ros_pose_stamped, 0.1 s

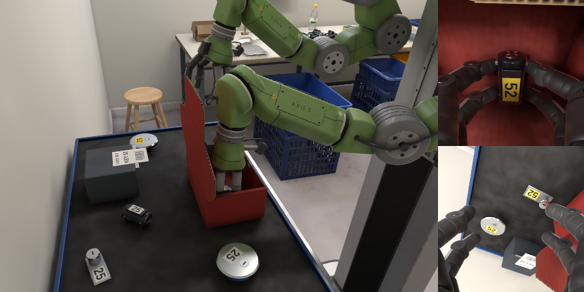R 472 -233 164, 31 -3 -95, -40 90 -16, 76, tips 18 -46 147, 18 46 147, -18 46 147, -18 -46 147. L 503 26 23, 16 0 -99, 0 100 0, 26, tips 18 21 145, 18 -21 146, -18 -22 146, -18 22 146. Base. Camera 671 582 518, -24 -81 -53, -96 28 2
right_pose: {position: {x: 0.4718, y: -0.2326, z: 0.1641}, orientation: {x: -0.217, y: 0.963, z: -0.051, w: 0.149}}
right_gripper: {position: 0.0764}
right_thumb: {thumb_x: 0.0184, thumb_y: -0.0464, thumb_z: 0.1468}
right_index: {index_x: 0.0184, index_y: 0.0460, index_z: 0.1466}
right_middle: {middle_x: -0.0184, middle_y: 0.0460, middle_z: 0.1466}
right_ring: {ring_x: -0.0184, ring_y: -0.0460, ring_z: 0.1466}
left_pose: {position: {x: 0.5034, y: 0.0260, z: 0.0234}, orientation: {x: 0.001, y: 0.997, z: 0.000, w: 0.080}}
left_gripper: {position: 0.0258}
left_thumb: {thumb_x: 0.0180, thumb_y: 0.0209, thumb_z: 0.1454}
left_index: {index_x: 0.0184, index_y: -0.0209, index_z: 0.1458}
left_middle: {middle_x: -0.0184, middle_y: -0.0221, middle_z: 0.1457}
left_ring: {ring_x: -0.0184, ring_y: 0.0222, ring_z: 0.1458}
base: {forward: 0.0000, left: 0.0000, turn_left: 0.000}

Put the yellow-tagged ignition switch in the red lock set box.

right_pose: {position: {x: 0.4722, y: -0.2318, z: 0.1635}, orientation: {x: -0.217, y: 0.963, z: -0.051, w: 0.149}}
right_gripper: {position: 0.0722}
right_thumb: {thumb_x: 0.0184, thumb_y: -0.0434, thumb_z: 0.1468}
right_index: {index_x: 0.0184, index_y: 0.0430, index_z: 0.1466}
right_middle: {middle_x: -0.0184, middle_y: 0.0430, middle_z: 0.1466}
right_ring: {ring_x: -0.0184, ring_y: -0.0430, ring_z: 0.1466}
left_pose: {position: {x: 0.5031, y: 0.0261, z: 0.0238}, orientation: {x: 0.001, y: 0.997, z: 0.001, w: 0.080}}
left_gripper: {position: 0.0108}
left_thumb: {thumb_x: 0.0191, thumb_y: 0.0119, thumb_z: 0.1425}
left_index: {index_x: 0.0174, index_y: -0.0059, index_z: 0.1408}
left_middle: {middle_x: -0.0194, middle_y: -0.0050, middle_z: 0.1397}
left_ring: {ring_x: -0.0194, ring_y: 0.0052, ring_z: 0.1398}
base: {forward: 0.0001, left: 0.0000, turn_left: 0.000}
